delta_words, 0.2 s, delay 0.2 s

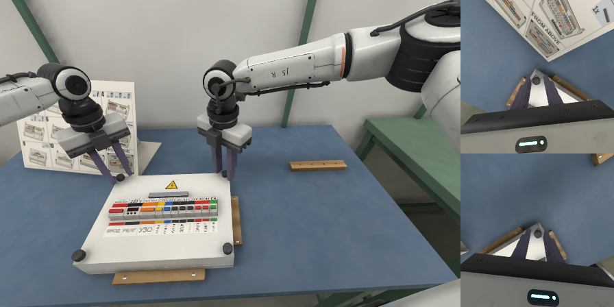R -16 389 359, 0 100 0, 80 0 -61, 34. L -309 389 347, 0 100 0, 71 0 70, 34. Base. Camera 472, 0 67 75, 100 0 0

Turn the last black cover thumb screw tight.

R up 11 near 2 ccw 2 L left 1 up 12 near 3 ccw 2 B500500500
